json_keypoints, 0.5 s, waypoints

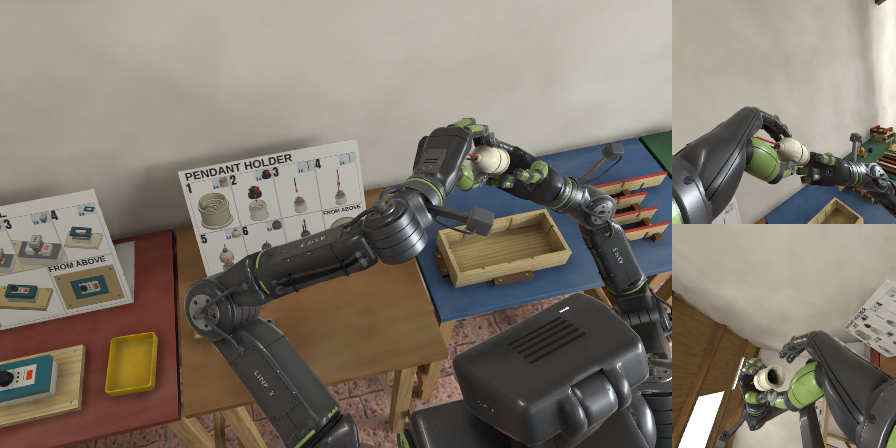R 412 -106 518, -32 72 61, 90 43 -3, 54, tips 15 12 124, 24 81 125, 6 81 125, -10 40 66, -21 39 59. L 389 -54 563, 31 -72 -62, -73 23 -64, 32, tips 15 -22 125, 24 -69 125, 5 -69 125, -10 -43 55, -22 -42 51. Base. Camera -99 252 1137, 59 -10 -80, -22 -97 -4
{"right": {"points": [450.7, -192.6, 444.3, 378.8, -121.7, 519.0, 445.8, -89.8, 516.4], "thumb": [15.0, 12.0, 124.5], "index": [23.9, 81.0, 125.5], "middle": [6.0, 81.4, 125.4], "ring": [-9.7, 39.9, 66.1], "little": [-20.9, 39.3, 59.3]}, "left": {"points": [351.3, 32.5, 637.4, 369.8, -48.1, 546.5, 407.9, -60.3, 580.2], "thumb": [14.8, -21.9, 124.5], "index": [24.3, -68.9, 125.3], "middle": [5.3, -69.3, 125.2], "ring": [-9.9, -43.3, 55.5], "little": [-22.2, -41.8, 50.8]}, "base": [0.0, 0.0, 0.000]}

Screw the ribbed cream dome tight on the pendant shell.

{"right": {"points": [439.2, -169.7, 462.5, 367.9, -98.4, 537.4, 434.8, -66.6, 534.1], "thumb": [15.1, 11.6, 124.4], "index": [23.9, 81.2, 125.5], "middle": [6.8, 81.8, 125.4], "ring": [-9.8, 40.1, 66.7], "little": [-20.6, 39.3, 59.2]}, "left": {"points": [351.1, 32.8, 637.5, 375.2, -49.5, 551.6, 402.2, -58.2, 575.5], "thumb": [18.0, -50.9, 116.2], "index": [21.8, -53.4, 121.5], "middle": [6.1, -55.8, 120.2], "ring": [-10.0, -43.6, 55.3], "little": [-21.9, -41.8, 50.8]}, "base": [-0.2, 0.0, 0.000]}
